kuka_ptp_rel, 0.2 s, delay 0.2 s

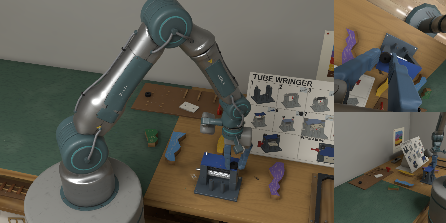R joints 38 33 119 0 27 -61, 395 -288 124, 0 0 -100, -39 92 1, 25. Torso joints 265. Base. Camera -662 -732 1238, 66 43 -62, 52 -85 -3

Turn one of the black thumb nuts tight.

PTP_REL {A1 -0.22, A2 0.38, A3 -0.86, A4 0.18, A5 0.49, A6 23.93}
GRIP(13.6)
